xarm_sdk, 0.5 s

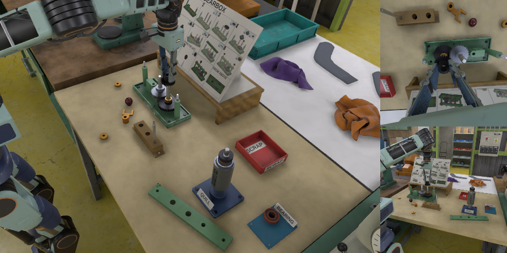R 607 -118 185, 0 0 -100, -10 100 0, 27. Base. Camera 65 -837 826, 48 52 -71, 76 -64 5
arm.set_servo_cartesian([607.4, -118.0, 185.0, -180.0, 0.1, -174.4])
arm.set_gripper_position(165)
base.move(0.0, 0.0, 0.0)

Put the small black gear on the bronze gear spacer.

arm.set_servo_cartesian([607.6, -118.2, 174.1, -180.0, 0.1, -174.4])
arm.set_gripper_position(112)
